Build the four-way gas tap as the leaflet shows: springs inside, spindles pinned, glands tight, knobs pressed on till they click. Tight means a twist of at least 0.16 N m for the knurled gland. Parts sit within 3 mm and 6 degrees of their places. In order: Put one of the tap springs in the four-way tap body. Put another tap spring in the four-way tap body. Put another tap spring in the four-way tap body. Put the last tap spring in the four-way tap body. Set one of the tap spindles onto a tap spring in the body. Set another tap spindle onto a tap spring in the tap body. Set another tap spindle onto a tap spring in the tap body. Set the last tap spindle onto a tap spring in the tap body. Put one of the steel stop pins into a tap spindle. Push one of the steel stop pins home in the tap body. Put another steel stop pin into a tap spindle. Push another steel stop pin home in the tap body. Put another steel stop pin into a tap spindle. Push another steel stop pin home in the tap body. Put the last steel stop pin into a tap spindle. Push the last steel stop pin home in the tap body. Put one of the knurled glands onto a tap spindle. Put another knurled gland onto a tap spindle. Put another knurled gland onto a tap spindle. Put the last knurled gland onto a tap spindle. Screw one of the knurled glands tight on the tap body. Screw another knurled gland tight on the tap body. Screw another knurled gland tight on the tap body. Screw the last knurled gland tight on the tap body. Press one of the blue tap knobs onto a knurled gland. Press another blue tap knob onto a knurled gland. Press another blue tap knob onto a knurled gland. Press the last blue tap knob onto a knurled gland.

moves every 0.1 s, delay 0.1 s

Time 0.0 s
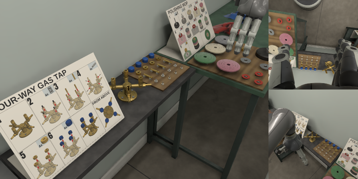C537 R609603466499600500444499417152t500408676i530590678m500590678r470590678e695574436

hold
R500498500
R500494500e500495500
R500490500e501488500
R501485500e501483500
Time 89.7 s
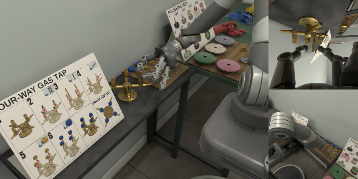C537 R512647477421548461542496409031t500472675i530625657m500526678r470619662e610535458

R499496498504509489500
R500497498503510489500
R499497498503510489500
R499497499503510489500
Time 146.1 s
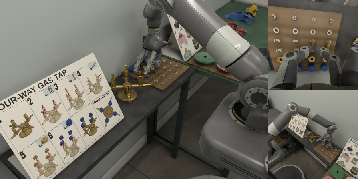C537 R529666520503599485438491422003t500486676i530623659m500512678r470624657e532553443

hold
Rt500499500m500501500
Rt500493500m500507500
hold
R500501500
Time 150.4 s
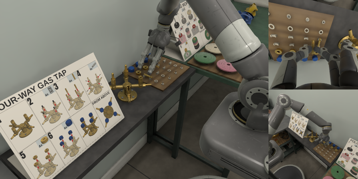C537 R528655512476597496449484415003t500485674i530603673m500511676r470594676e546531432

R500486485505495515500
R499487485505495515500
R499487484505495515500
R498489483505495515500
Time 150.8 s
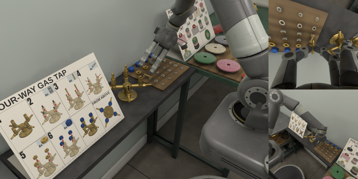C537 R527649505455589501460481410003t500485675i530603673m500511676r470594676e558522428

R497491484505495515500
R496493484505495515500
R496494483505495515500
R496496482505495515500
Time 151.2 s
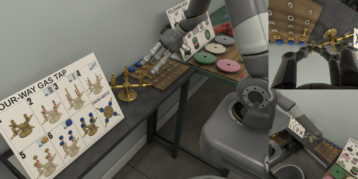C537 R525645497436576504471481406003t500485675i530603673m500511676r470594676e567519428

R495497483506495516500
R494498483506495516500
R494499482505495515500
R494499482505495515500
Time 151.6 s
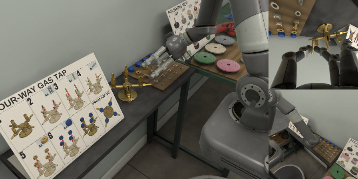C537 R523643489419559505483484403003t500485675i530603673m500511676r470594676e570520433

R494499482505495515500
R493499483505495516500
R493499483505495516500
R493500483505495515500
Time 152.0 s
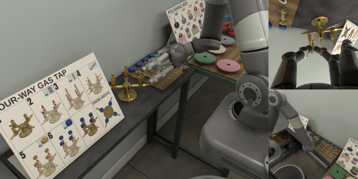C537 R519642482408539503493490401003t500485675i530603673m500511676r470594676e571525442

R493501484506495515500
R492503490505495514500
R492504496504496512500
R493504499503497509500
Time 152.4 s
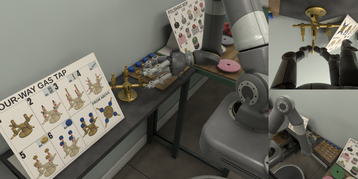C537 R516642476402519498501498400002t500485675i530603673m500510676r470594676e572535454

R495503499502498506500
R498502499501499503500
hold
R500500500
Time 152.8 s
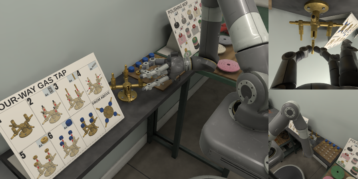C537 R514643476401511496504501400002t500485675i530603673m500510676r470594676e573539458

hold
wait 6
R500500500500499500500
R499501500
R499503500500499500500
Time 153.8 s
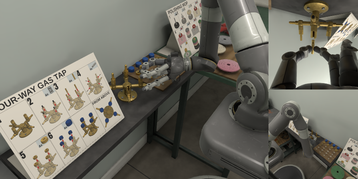C537 R514643476401511496504500400002t500485675i530603673m500510676r470594676e573539458

R499504499500498500500
R499504499
R499504500
R500504500
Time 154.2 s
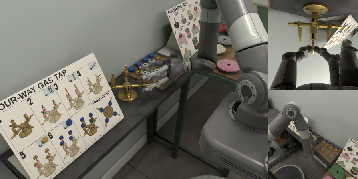C537 R513645475401511494506500400002t500485675i530603673m500510676r470594676e572541460

R501504500
R500500500
R499499500
hold
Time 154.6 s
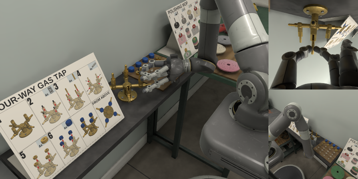C537 R513645476401511494506500400002t500485674i530603673m500510676r470594676e572541460

hold
hold
hold
hold
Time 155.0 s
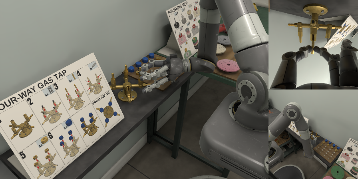C537 R513645475401511494506500400002t500485674i530603673m500510676r470594676e572541460

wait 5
R501500500
hold
R501500500
R501501500t500513495m500482492
R500503500
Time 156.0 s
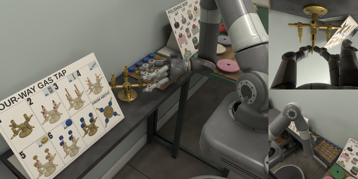C537 R514645476401511494506500400002t500485674i530603673m500510676r470594676e572541460

R500504500
R500504500
R500503500t500514494m500481491
R500503500
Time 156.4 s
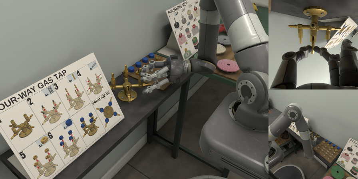C537 R514647476401511494506500400002t500485675i530603673m500510676r470594676e572542461

R500504500
R500504500
R500503500
R499502500
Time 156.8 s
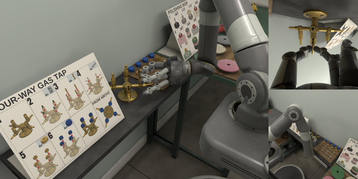C537 R514649476401511494506500400002t500485675i530603673m500510676r470594676e572544462

hold
hold
hold
Rt500507497i500503498m500490496
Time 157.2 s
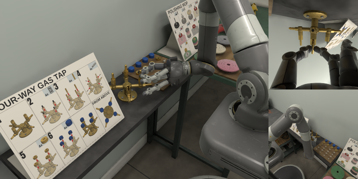C537 R514649476401511494506500400002t500485675i530603673m500511676r470594676e572544463

Rt500499500i500501500m500499500
Rt500498500m500501500
Rt500497500m500503500
Rt500497500m500504500
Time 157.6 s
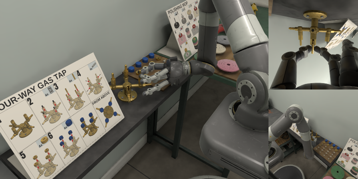C537 R514649476401511494506500400006t500483675i530603673m500513676r470594676e572544463

Rt500494500i500506496m500507500r500509496
Rt500494501i500513491m500507501r500516491
Ri500513491m500506501r500517491
Ri500512491m500504501r500516490
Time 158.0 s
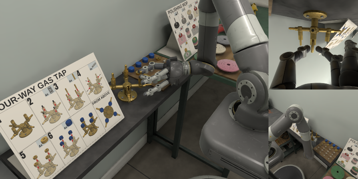C537 R514649476401511494506500400019t500477676i530613666m500520677r470607669e572544463

Rt500498500i500510492r500513491
Ri500508493m500502501r500512491
Rt500499500r500509493
hold
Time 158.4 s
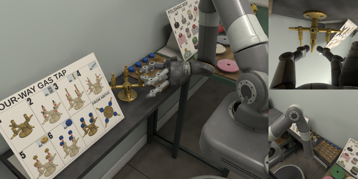C537 R514649476401511494506500400023t500476676i530622659m500522678r470623659e572544463

Ri500504497
hold
Ri500503497
hold
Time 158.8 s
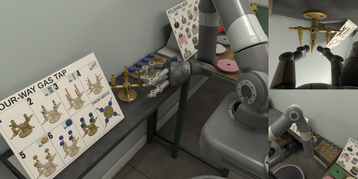C537 R514649476401511494506500400023t500476676i530625657m500522678r470625657e572544463

hold
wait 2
R509498500t500499500m500501500
R518496501500499499500
R520495503501496496500
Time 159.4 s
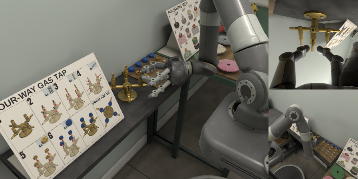C537 R518648476401512493507500400024t500475676i530625657m500523678r470625657e574543462

R515495505503493493500
R509497506504490491500
R505498507504489489500
R503499507504488487500
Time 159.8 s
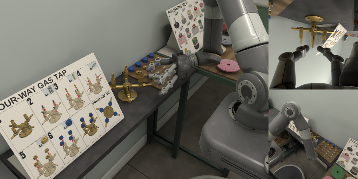C537 R523647478405525481520504402025t500475676i530625657m500523678r470625657e571538457

R503499507505488487500
R503498507505489488500
R503498507504489488500
R502499507504488487500
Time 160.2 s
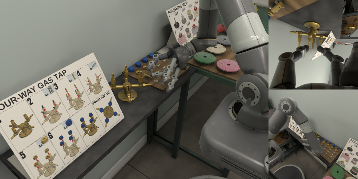C537 R525647481416544467538505408025t500475676i530625657m500523678r470625657e566534451

R502499507505488487500
R502498506505489488500
R502499506505489488500
R502499507506489489500
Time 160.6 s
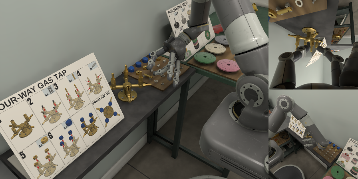C537 R526647484433561458555502417025t500475676i530625657m500523678r470625657e560532446

R501500507506488489500
R501500507506488490500
R500500507506488491500e484504492
R499501507507487492500
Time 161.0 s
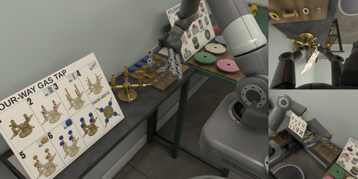C537 R527647487452574453570500428025t500475676i530625657m500523678r470625657e554533442

R498501507508487493500m500499500
R498501507508487494500t500501500
R498502507508486495500
R498503508508486495500
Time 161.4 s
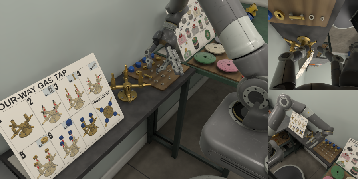C537 R527648490469583454583501445024t500475676i530625657m500523678r470625657e548535439

R497503508509486496500
R497502507509486497500
R497502507509486497500
R497502508509486497500
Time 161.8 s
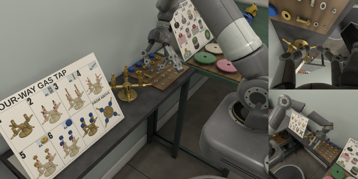C537 R526649494483590461594502465023t500476676i530625657m500522678r470625657e544536436

R497502508509486497500m500498500
R498503508509486497500m500499500
R497503507509486496500
R497503507509485496500
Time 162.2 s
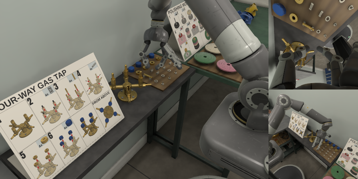C537 R525651498495596471599501487022t500476676i530625657m500521678r470625657e539537432

R497503508509485497500
R498503508509486497500
R498503507509486497500
R497504506507485498500
